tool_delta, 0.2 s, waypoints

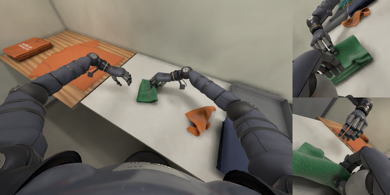R 55 509 456, -43 90 5, -89 -44 10, 4, tips 17 44 121, 22 63 126, 4 62 125, -13 57 122, -28 59 109. L -145 476 452, 30 95 -5, -94 31 17, 50, tips 15 -14 125, 21 -79 126, 4 -80 126, -12 -80 122, -28 -82 110. Base. Head 6 54. Camera 563, 0 81 58, 100 0 0

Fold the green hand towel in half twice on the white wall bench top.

R500513478501500500496t502525487i498479492m500490496r500499500l500500500 L500499500500500500499t500500500i500500500m500500500r500500500 B500500500
